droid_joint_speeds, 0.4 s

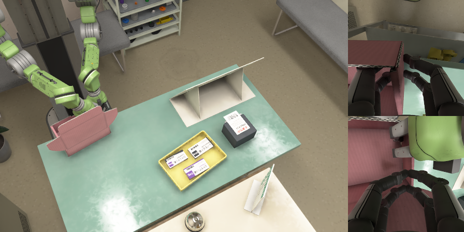R joints -22 -13 79 40 60 -121 -30, 483 56 963, 0 35 -94, -13 93 35, 0, tips 19 -1 143, 18 10 143, -18 5 147, -18 -5 147. L joints -20 -41 69 74 34 -113 -26, 418 90 876, 18 -1 -98, -12 99 -4, 4, tips 18 0 142, 18 -20 143, -18 -19 144, -18 0 143. Torso joints 762. Base. Camera 1343 -23 2266, -46 26 -85, 46 89 3

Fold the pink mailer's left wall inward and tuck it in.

[-0.11, 0.14, -0.12, -0.08, -0.04, 0.12, 0.02, 1.00, 0.000, 0.006, -0.003, 0.000, -0.008, -0.004, 0.000, -0.005, -0.005, 0.000, 0.004, -0.005, 0.00, 0.00, 0.00, 0.00, 0.00, 0.00, 0.00, 1.00, 0.000, 0.000, 0.000, 0.000, 0.004, -0.003, 0.000, 0.003, 0.000, 0.000, 0.000, 0.000, 0.000, 0.000, 0.000, 0.000]
